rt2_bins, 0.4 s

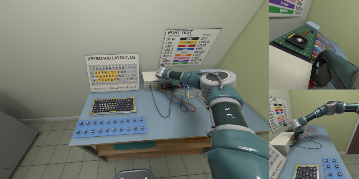R 668 -368 43, 15 -18 -97, -10 -98 16, 0, tips 16 36 106, 19 56 108, 7 45 63, -10 43 56, -22 42 51. Base. Head -4 45. Camera 133 -9 572, 70 -5 -71, -7 -100 0

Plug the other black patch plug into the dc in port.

0 133 129 128 128 127 122 255 128 128 128 128 128 128 128 128 128 128 128 128 128 128 128 128 128 128 128 128
